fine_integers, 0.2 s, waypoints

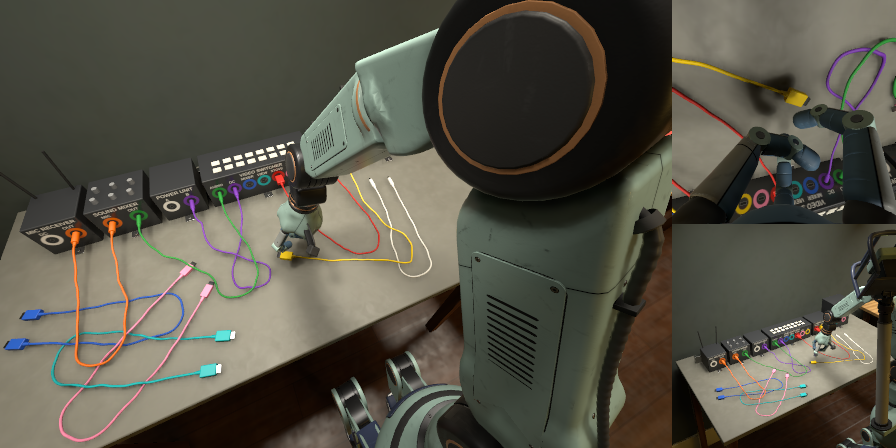R 421 123 51, 14 20 -97, 55 80 24, 29, tips 0 28 103, 17 10 133, -17 10 133. Base. Camera 48 180 589, 56 -25 -79, -41 -91 0
42097,12347,5051,9038,29076,3578,2915,0,2828,10251,1698,993,13276,-1702,1006,13292,0,0,0

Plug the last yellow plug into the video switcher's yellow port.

41170,12516,2983,8593,29255,3596,2887,0,2856,10209,1725,1028,13285,-1746,1072,13279,-8,-2,-3
